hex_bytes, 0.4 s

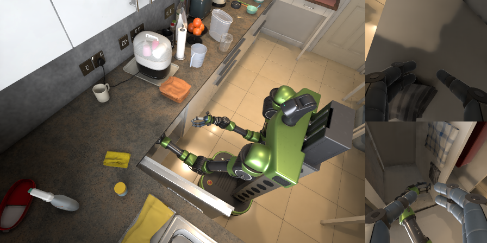R 187 1183 752, -93 37 0, 37 93 0, 28, tips 0 -23 145, 12 21 147, -12 22 146. L -190 1326 604, -25 97 4, -95 -26 15, 32, tips 0 26 145, 12 -24 146, -12 -24 146. Base. Camera 1903, 7 84 54, 100 -9 0

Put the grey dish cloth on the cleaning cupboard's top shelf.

800800800800800800C828008008008008008008008008008187E480E8398097F5BE8800800800800800800800800800800800800
